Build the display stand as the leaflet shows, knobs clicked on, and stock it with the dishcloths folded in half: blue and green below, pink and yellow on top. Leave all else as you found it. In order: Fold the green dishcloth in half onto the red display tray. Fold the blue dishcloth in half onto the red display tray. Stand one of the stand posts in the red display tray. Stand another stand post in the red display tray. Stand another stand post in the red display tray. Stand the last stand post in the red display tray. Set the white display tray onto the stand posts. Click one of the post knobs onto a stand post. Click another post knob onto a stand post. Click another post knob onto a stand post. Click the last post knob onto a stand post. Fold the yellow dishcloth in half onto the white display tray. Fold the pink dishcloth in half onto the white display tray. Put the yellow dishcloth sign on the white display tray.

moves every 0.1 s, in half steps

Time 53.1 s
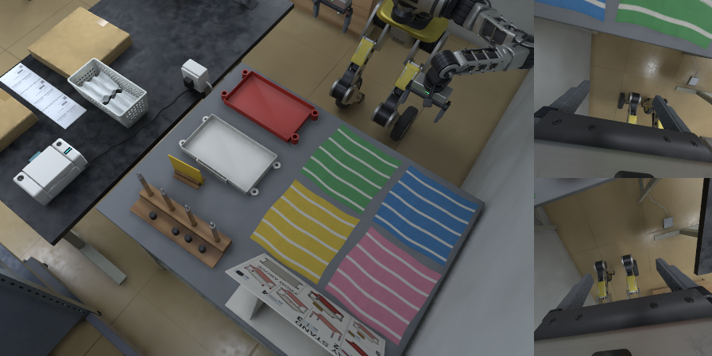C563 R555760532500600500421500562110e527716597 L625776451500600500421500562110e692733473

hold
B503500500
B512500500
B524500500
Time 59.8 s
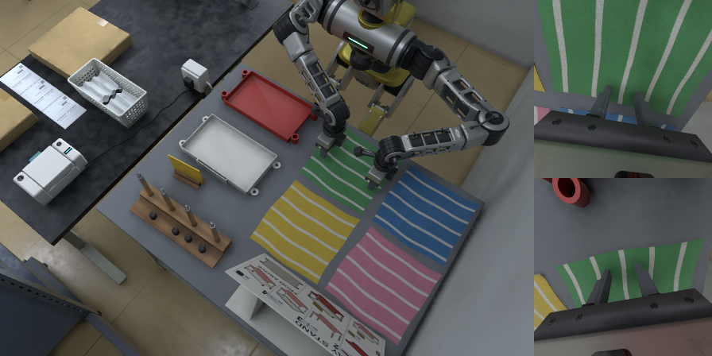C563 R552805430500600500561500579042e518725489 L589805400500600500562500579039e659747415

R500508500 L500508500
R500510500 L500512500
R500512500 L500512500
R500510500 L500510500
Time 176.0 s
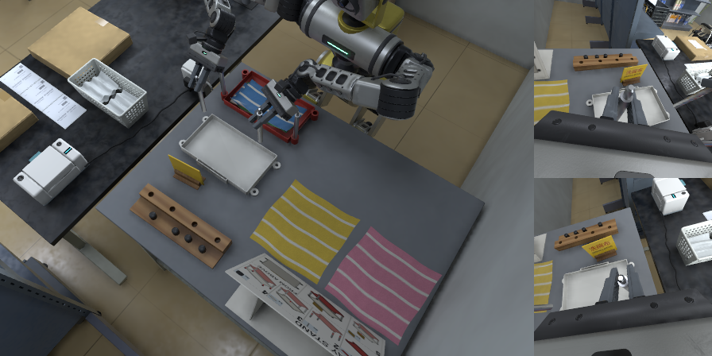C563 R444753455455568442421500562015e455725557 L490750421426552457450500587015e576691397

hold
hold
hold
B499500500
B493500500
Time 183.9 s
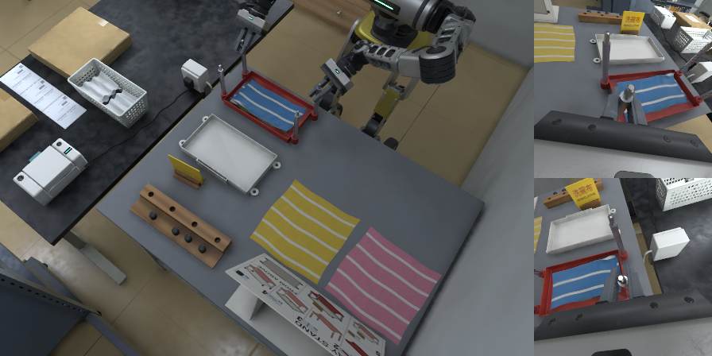C563 R476771510455568442421500561015e500731614 L537776463426552457450500587015e612707437

R500508500 L501508502
R500508500 L500510500
R500508500 L500510500
R500506500 L500508500
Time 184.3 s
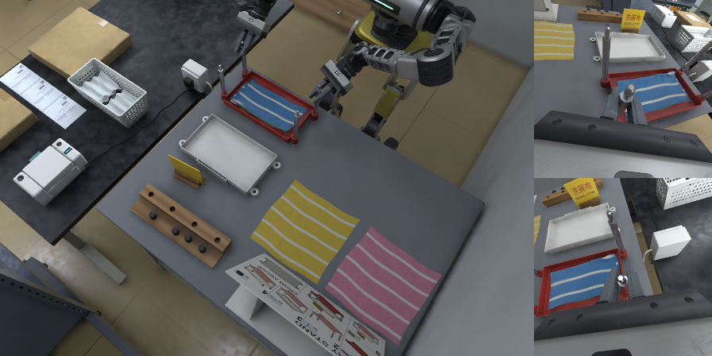C563 R476772510455568442421500561015e500731614 L537778464426552457450500587015e611709437

R500506500 L500506500
R500504500 L500504500
R500504500 L500504500
R500504500 L500504500
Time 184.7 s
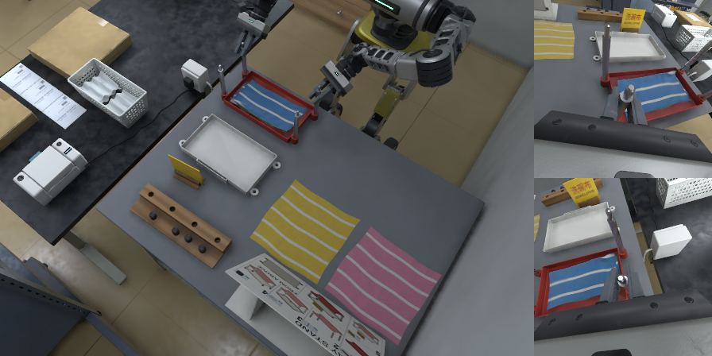C563 R476773510455568442421500561015e500731613 L537778464426551457450500587015e611710437

R500504500 L500506500
R500506500 L500508500
hold
R500500500 L499500498
hold
L500500500
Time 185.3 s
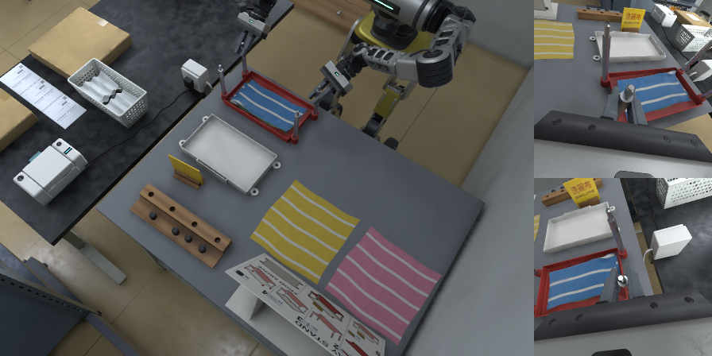C563 R476773510455568442421500561015e500731614 L537778464426552457450500587015e611710437

hold
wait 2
R500504500 L500504500
R500506500 L500506500
R500510500 L500510500
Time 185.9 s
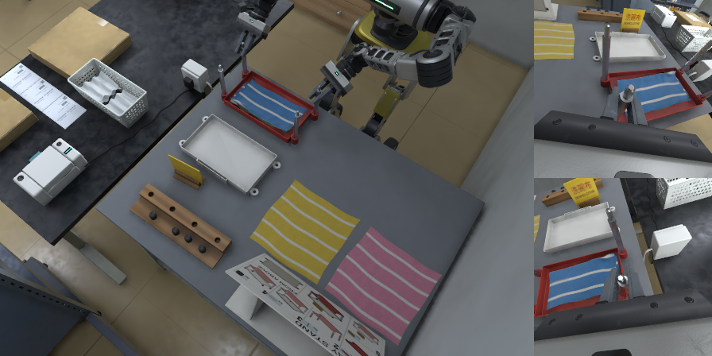C563 R476773510455568442421500561015e500731614 L537778464426551457450500587015e611710437

R500512500 L499512498
hold
hold
R498510501 L499510498
R498508501 L499506498
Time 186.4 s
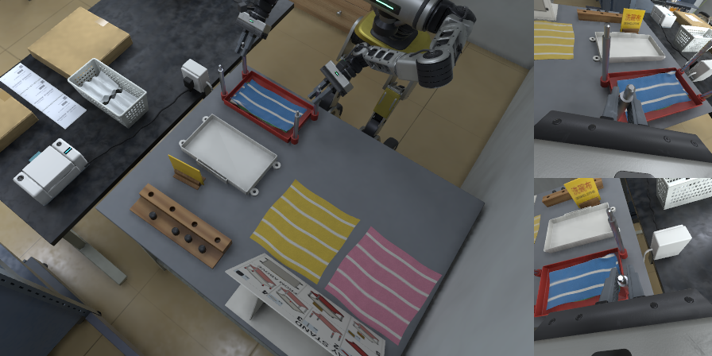C563 R476773510455568442421500561015e500731614 L537778464426551457450500587015e611710437

R497504499 L499504498
R500502500 L500502500
R500502500 L500500500
hold
hold
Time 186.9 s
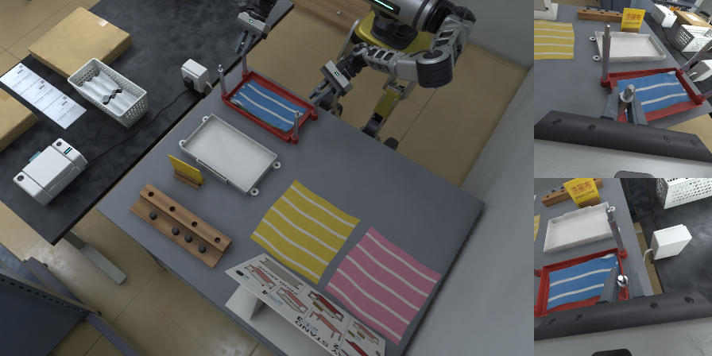C563 R476773510455568442421500561015e500731614 L537778464426552457450500587015e611710437

R500502500502500499529 L500500500500500500529
hold
hold
hold
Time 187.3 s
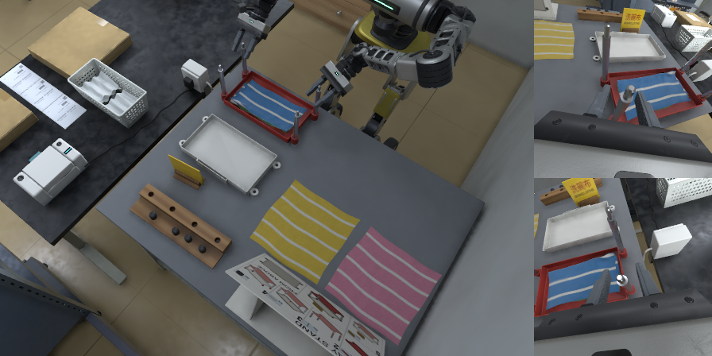C563 R476774510455569443421500561044e500731613 L537778464426551457450500587044e611710437

hold
hold
R501496502 L503498501
R504494505 L508496503
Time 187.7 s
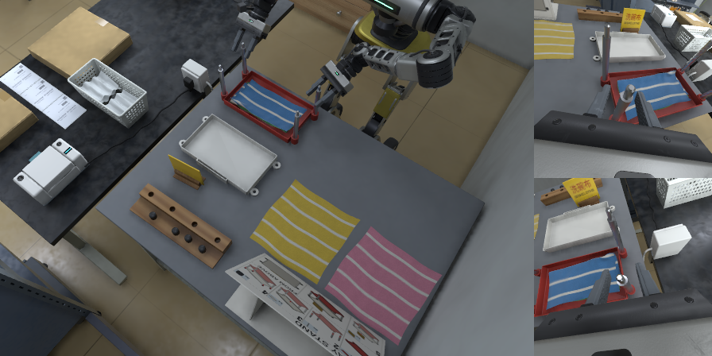C563 R476773510455569443421500561044e500731613 L538778464426552457450500587044e611710437

R508490508 L514492507
R509486511 L520488511
R511482517 L523484514
R513480516498500501500 L526480515e504480505
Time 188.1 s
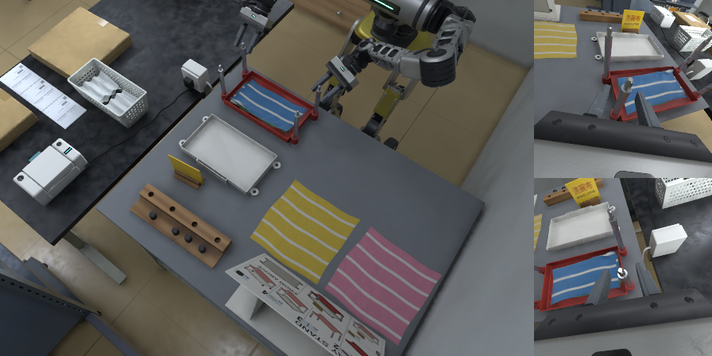C563 R479770513455568442421500561044e502731616 L542775466426552457450500587044e613709436

R512476514 L525476513
R509474511 L520470511499500498500
R507470506505500496500 L514462503503498492500
R504464498510500494500 L507452497508494484500
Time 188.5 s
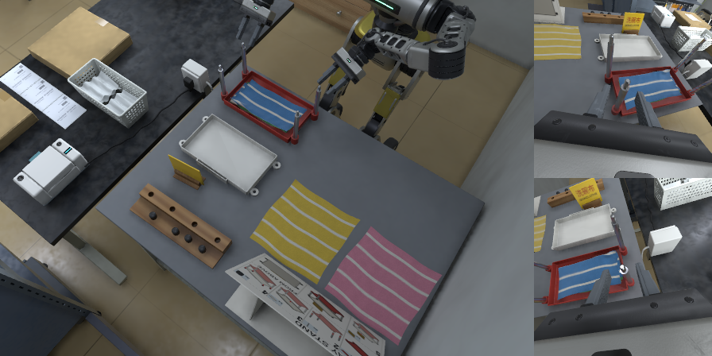C563 R481763515456570444421500561044e503731618 L547767468429555457449500586044e616702437

R501460491511500491500 L501446491513492479500e543444510
R498462486513500490500 L496446486514492477500e544448512
R494468481517500489500 L491454482516492476500e536464509
R493478477516500487496 L485464480519492477496e522480506
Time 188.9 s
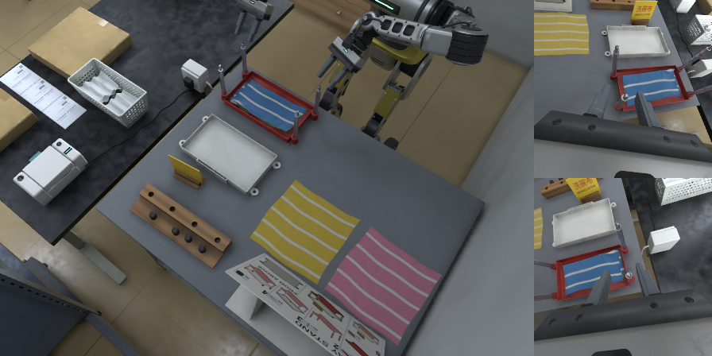C563 R480755511463579452421500561044e497728610 L545756465442571460444500583041e625692439

R490488472516500487500 L481480475519490479500e507492501
R487496469519500488497 L480492473518490482500
R486500467519500488500 L480502472518490482500
R486504467518500486497 L479506470518488482495
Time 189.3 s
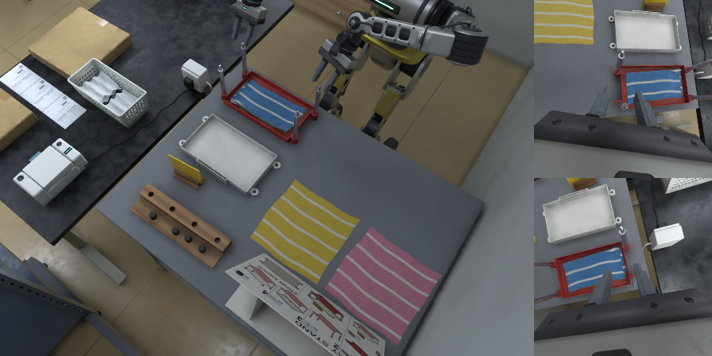C563 R477755504471589464421500561035e491723596 L541755458457584468437497578035e625692439

R486504467518500486500 L477506471518488480500
R484504468518498486500 L477504471518490480500
R484504468516498487500 L477506471518490482500
R486504467517500489496e494480440 L477506471518488482496
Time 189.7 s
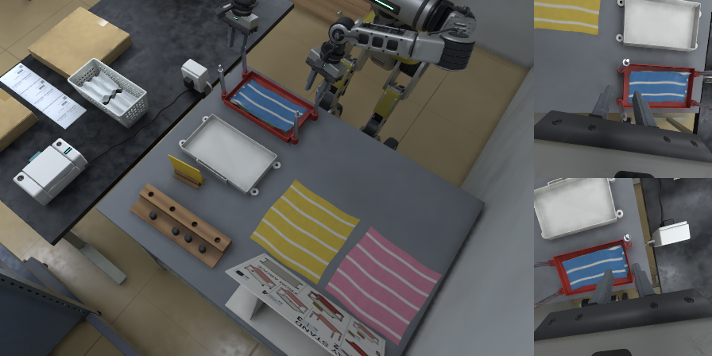C563 R474756497482595476420500560031e488720582 L535756452473594478430497571031e619696439

R486504467519500488500 L478504472518488482500
R486502467518500486497 L478502472518490482497
R486504467518500486500 L477504471518490480500
R486502467517500489500 L475504471518488482500
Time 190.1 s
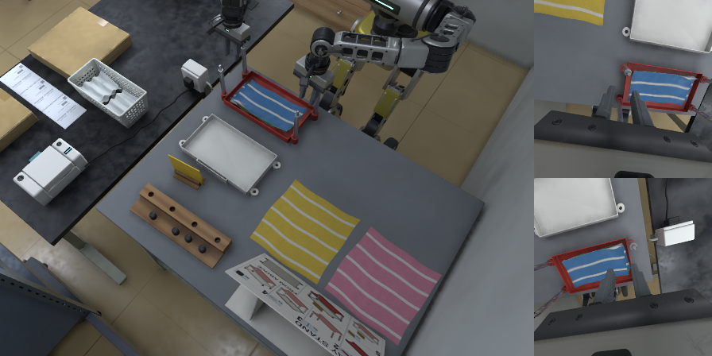C563 R471756489493599490420500560028e488716566 L530756446489599490424498565028e609702441

R488502470515498489500 L479502474517490484500
R490502476513498490500 L483502479514492486500
R493502483510500494500 L488502486509494490500
R495500489505500496497 L492500492504496494497
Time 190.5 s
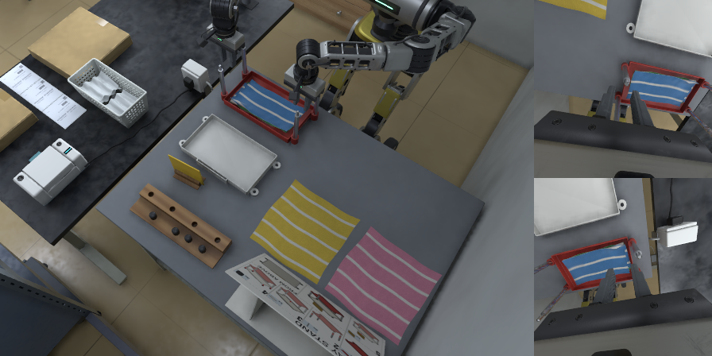C563 R469757485499600499420500560028e490715553 L527757442499600500420500560028e600707446

R498500494502500499500 L498500496501498497500
L499500498
R500500500
hold
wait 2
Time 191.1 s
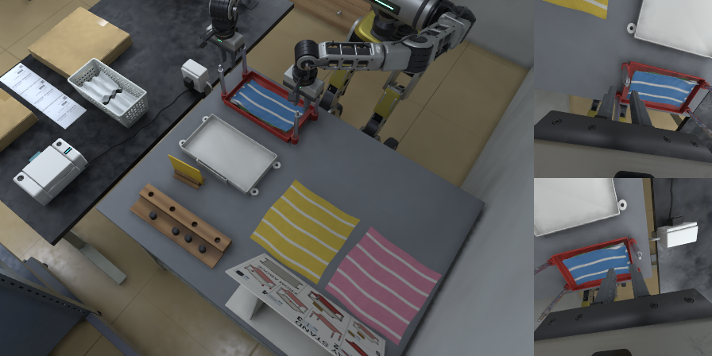C563 R469757484499600500420500560025e491715552 L527757441500600500420500560025e598707447

B504500500
B514500500
B528500500
B542500500
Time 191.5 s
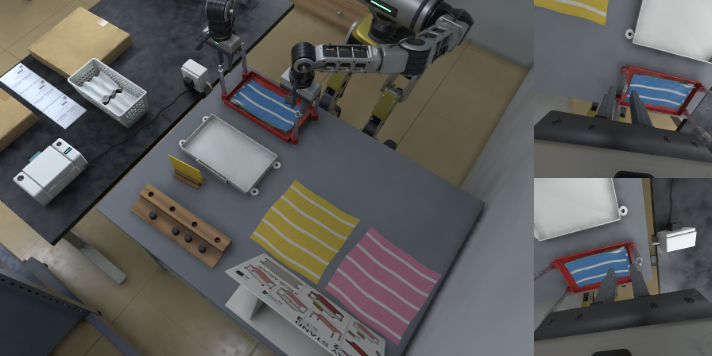C563 R465756480499600499420500560025e487715547 L523756437500600500420500560025e595707442

B551500500
B556500500
B556500500
B553500500
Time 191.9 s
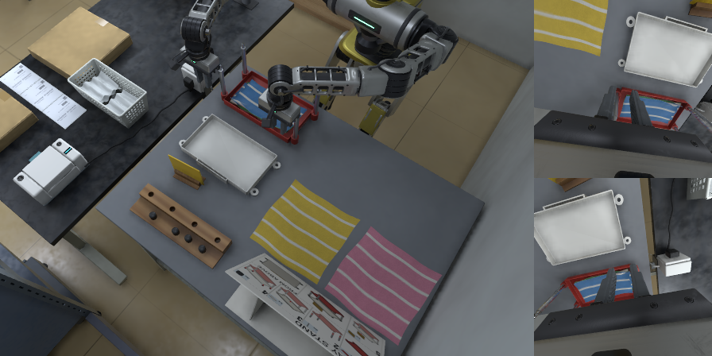C563 R449757461499600500420500560025e471715529 L507757418500600500420500560025e579707424

B545500500
B533500500
B518500500
hold
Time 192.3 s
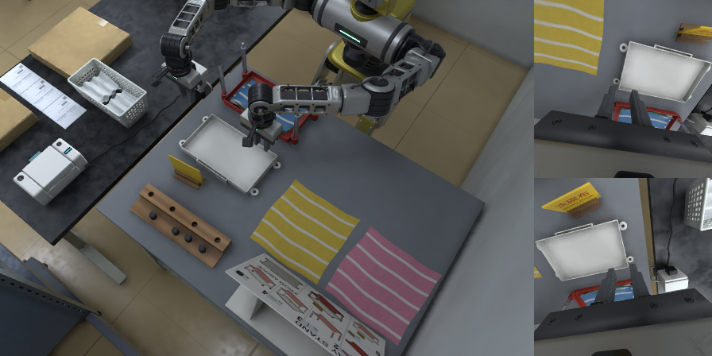C563 R439757449500600500420500560025e461715517 L497757406500600500420500560025e569707412

hold
hold
hold
hold
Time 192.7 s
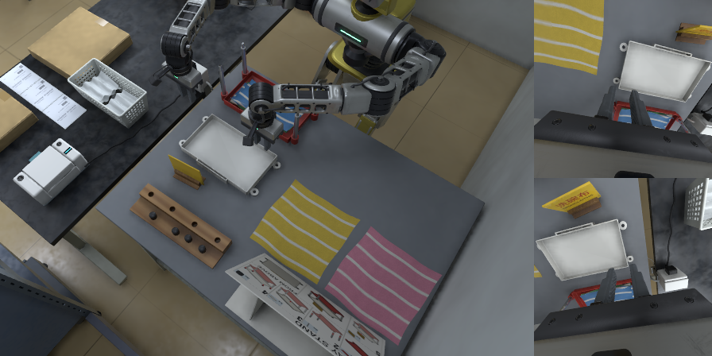C563 R440757450499600500420500560025e462715517 L497757407500600500420500560025e569707412

hold
R500506500 L500506500
R500516500 L500516500
R500530500 L500530500
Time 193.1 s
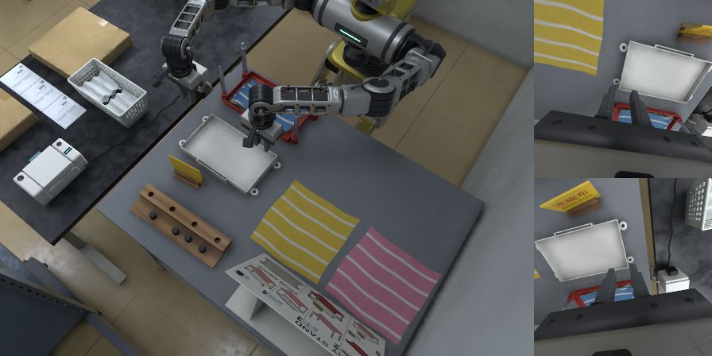C563 R440759449499600500420500560025e461716518 L497759407500600500420500560025e569708412

R500542500 L498542501
R498552501 L498552501
R497560499 L499558498
R499562498 L499562498
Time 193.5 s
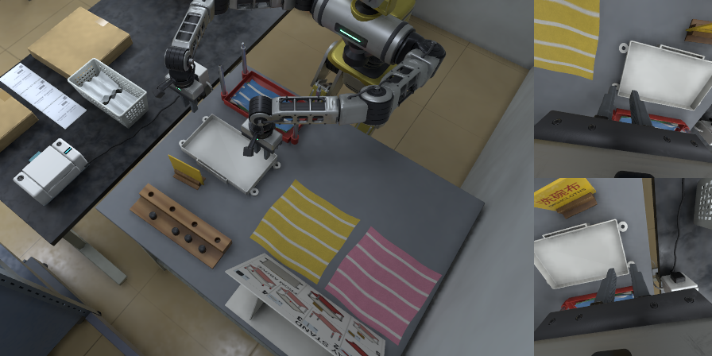C563 R439771449499600500420500560025e460721519 L497771407500600500420500560025e569713410

R500562500 L498560501e498526494
R500560500 L498560501e497522497
R500560500 L498560501
R498560501 L500560500
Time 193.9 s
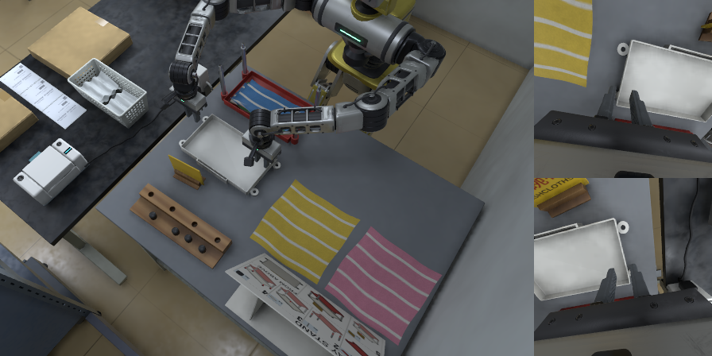C563 R439785449499600500420500560025e459726519 L497785407500600500420500560025e568719409

R498560501 L499560498
R499554498 L497554499
R499546498502500499500 L498546501
R500532500 L500532500
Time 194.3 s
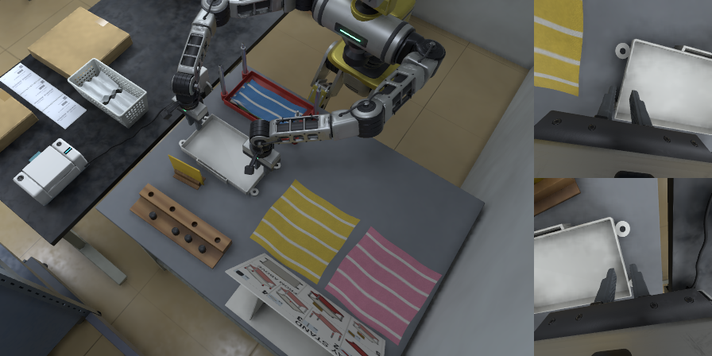C563 R439796449500600501420499560025e460732518 L497796407500600500420500560025e567726409

R500520500 L500520500
R500508500
L500502500
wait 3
R500502500 L500502500
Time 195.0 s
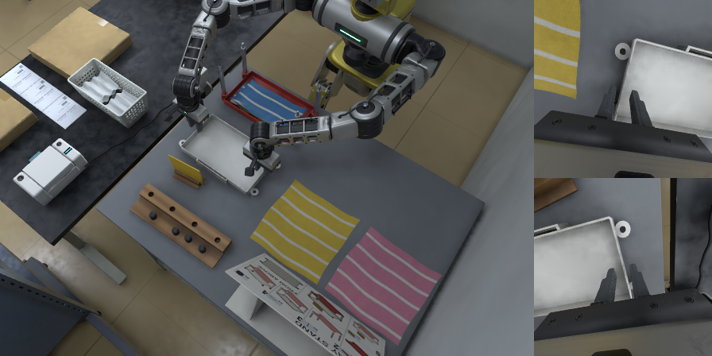C563 R439798449500600501420499560025e460733518 L496798407500600500420500560025e567728409

R500506500 L500506500
R500512500 L500512500
R500516500 L500516500500498500500
R500520500497500499500 L500520500
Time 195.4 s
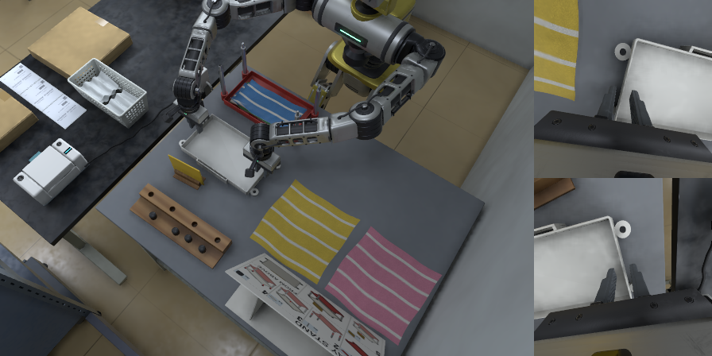C563 R439800449500600501420500560025e460734517 L496800407500600500420500560025e567729409

R500522500 L500522500
R500520500 L501520502
R500518500e500504496 L500516500e495502504
R500512500 L500512500
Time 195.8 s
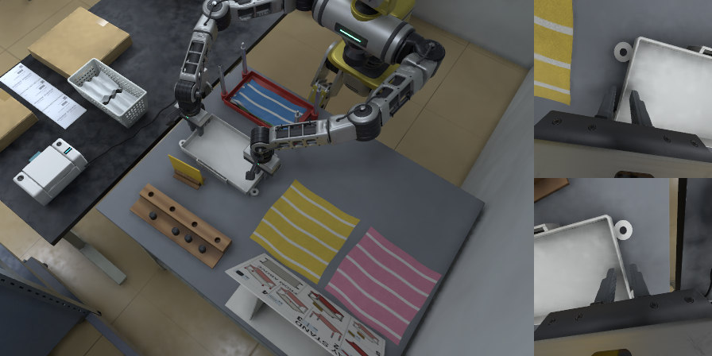C563 R439805449500600500420501560025e460736517 L497805407500600500420500559025e566731410

R500506500 L500506500
L500504500
R500502500
hold
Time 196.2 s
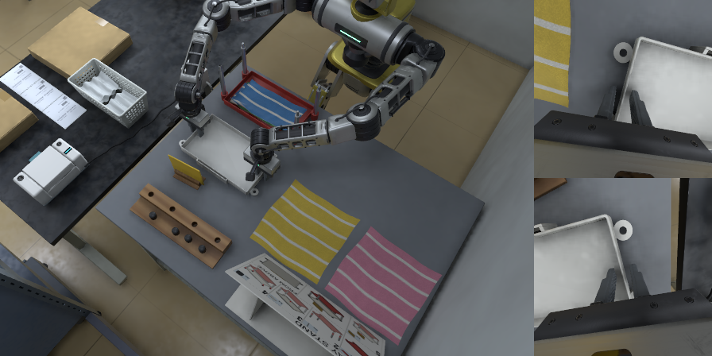C563 R439806449500600500420501560025e460736517 L496806407500600500420500559025e566732410

hold
R500500500500498500475 L500500500500500500475
hold
hold
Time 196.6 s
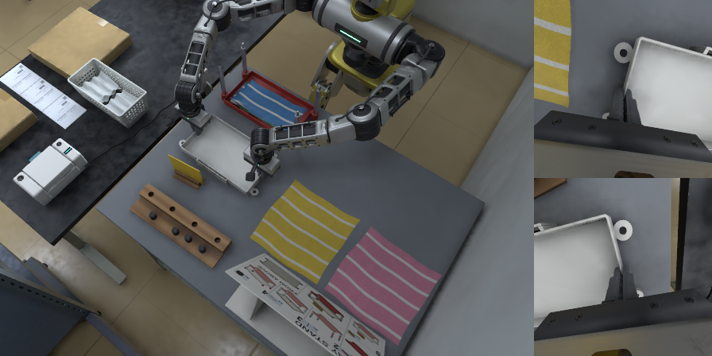C563 R439806449500600500419500559002e460736517 L497806407500600500420500559002e566732410

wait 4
R500498500 L500498500
R500496500 L500494500
R500490500 L500490500
R500486500 L498486501
R502480499 L500480500
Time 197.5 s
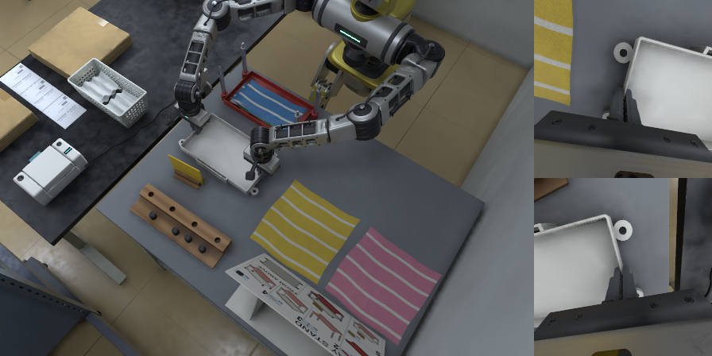C563 R439804449500600500419500559002e460735517 L497804407500600500420500559002e566731410

R502476499 L501474502
R503466501 L501466502
R503458501 L501458502
R503448503 L502448504
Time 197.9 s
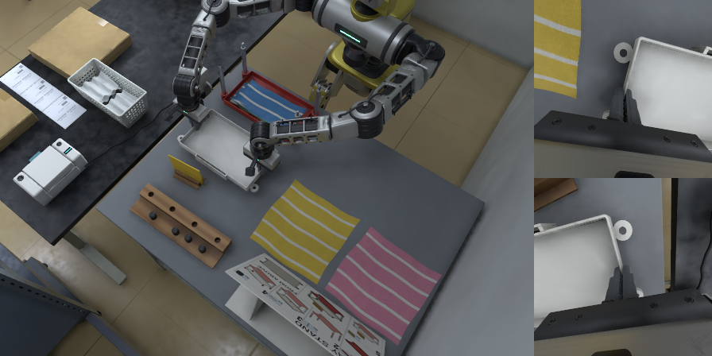C563 R439797450500600500419500559002e459732519 L497797407500600500420500560002e567727409

R503440503500500500500 L502440506
R504434505 L502434506e506460500
R504430505 L502430506e505458502
R504428505 L502428506e508460503
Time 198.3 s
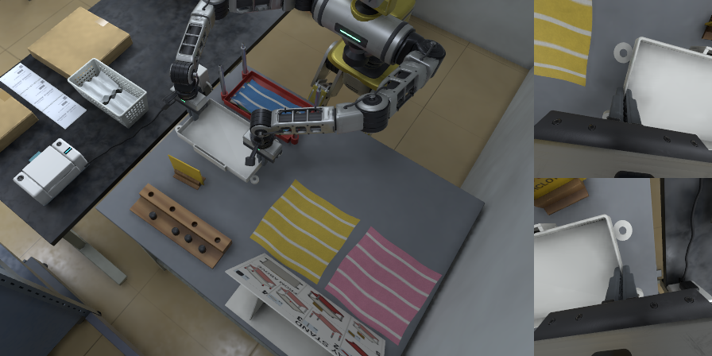C563 R440783451500600500419500559002e459726520 L497783408500600500420500559002e569719409

R506430504 L504430505
R506430504 L504430505
R504430505 L502430506
R506434508 L504434509
